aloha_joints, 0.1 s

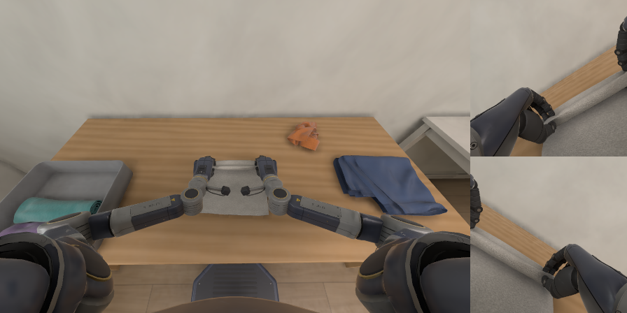R joints 58 48 -122 105 -34 -58 97, 509 -102 839, 54 11 -84, 84 0 54, 4, tips 16 40 122, 21 59 125, 4 60 125, -13 54 122, -28 55 109. L joints 56 49 -122 105 -33 -60 98, 509 100 838, 54 -10 -84, -84 -1 -54, 8, tips 15 -35 123, 22 -58 125, 4 -58 125, -13 -52 122, -28 -54 109. Torso joints 569. Base. Head 0 52. Camera 108 0 1424, 62 0 -79, 0 -100 0
[0.978, 0.847, -2.124, 1.828, -0.576, -1.044, 1.712, 0.08, 0.015, -0.035, 0.123, 0.022, -0.058, 0.125, 0.004, -0.058, 0.125, -0.013, -0.052, 0.122, -0.028, -0.054, 0.109, 1.013, 0.830, -2.122, 1.830, -0.587, -1.010, 1.692, 0.04, 0.016, 0.040, 0.122, 0.021, 0.059, 0.125, 0.004, 0.060, 0.125, -0.013, 0.054, 0.122, -0.028, 0.055, 0.109, 0.569, 0.000, 0.000, 0.000, -0.002, 0.902]

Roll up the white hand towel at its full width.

[0.987, 0.846, -2.135, 1.839, -0.567, -1.050, 1.706, 0.00, 0.017, -0.050, 0.118, 0.021, -0.049, 0.122, 0.004, -0.052, 0.123, -0.013, -0.052, 0.122, -0.028, -0.054, 0.109, 1.014, 0.828, -2.130, 1.841, -0.575, -1.027, 1.676, 0.00, 0.017, 0.050, 0.119, 0.020, 0.049, 0.122, 0.004, 0.055, 0.123, -0.013, 0.054, 0.122, -0.028, 0.055, 0.109, 0.569, 0.000, 0.000, 0.000, 0.000, 0.902]
